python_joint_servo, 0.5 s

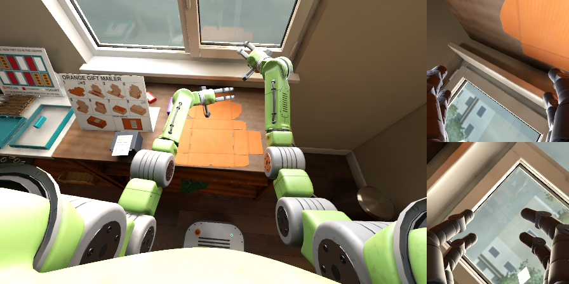R joints -3 24 35 57 35 -57 -44, 829 -94 346, 89 30 -34, 4 70 71, 60, tips 18 -38 147, 18 38 147, -18 38 147, -18 -38 147. L joints -4 3 69 18 59 -52 -92, 734 24 185, 67 -55 -50, 25 80 -54, 126, tips 18 74 147, 18 -74 147, -18 -74 147, -18 74 147. Torso joints 811. Base. Head 4 59. Camera 103 5 782, 51 4 -86, 8 -100 0
right.servo_j([-0.054, 0.427, 0.616, 0.987, 0.604, -0.986, -0.770])
right.gripper.move(0.060)
right.move_thumb(0.018, -0.038, 0.147)
right.move_index(0.018, 0.038, 0.147)
right.move_middle(-0.018, 0.038, 0.147)
right.move_ring(-0.018, -0.038, 0.147)
left.servo_j([-0.075, 0.050, 1.201, 0.315, 1.023, -0.907, -1.610])
left.gripper.move(0.126)
left.move_thumb(0.018, 0.074, 0.147)
left.move_index(0.018, -0.074, 0.147)
left.move_middle(-0.018, -0.074, 0.147)
left.move_ring(-0.018, 0.074, 0.147)
torso.move(0.811)
base.move(0.000, 0.000, 0.000)
head.move(0.078, 1.028)

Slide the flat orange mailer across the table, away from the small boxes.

right.servo_j([-0.149, 0.446, 0.592, 0.868, 0.544, -1.388, -0.923])
right.gripper.move(0.061)
left.servo_j([-0.069, 0.201, 1.144, 0.320, 0.574, -1.258, -1.239])
torso.move(0.814)
head.move(0.078, 1.026)
